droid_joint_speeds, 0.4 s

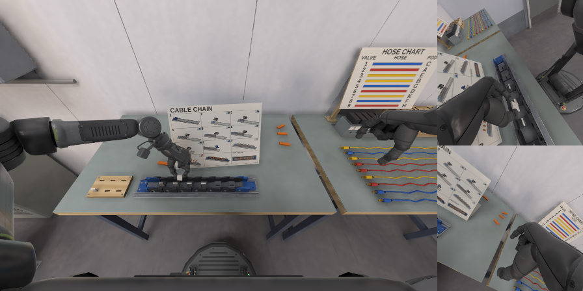R joints 144 100 -113 129 -96 87 -150, 328 -404 337, 0 0 -100, 100 0 0, 50, tips 15 3 124, 15 91 125, 7 44 74, -10 40 66, -22 39 59. L joints 94 46 -114 100 119 -54 -45, 377 152 113, -22 14 -97, -1 99 15, 7, tips 15 -30 124, 16 -60 125, 7 -45 63, -10 -43 56, -22 -42 51. Torso joints 397. Base. Head 0 48. Camera 69 -1 627, 67 0 -74, 0 -100 0

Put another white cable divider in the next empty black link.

[0.01, -0.02, 0.01, -0.01, 0.02, 0.02, 0.00, 0.48, 0.000, 0.000, 0.000, 0.000, 0.000, 0.000, 0.000, 0.000, 0.000, 0.000, 0.000, 0.000, 0.000, 0.000, 0.000, 0.00, -0.73, 0.03, -0.34, 0.11, 0.02, 0.43, 1.00, 0.000, 0.000, 0.000, 0.000, 0.000, 0.000, 0.000, 0.000, 0.000, 0.000, 0.000, 0.000, 0.000, 0.000, 0.000, -0.009, 0.000, 0.000, 0.000, 0.00, 0.00]
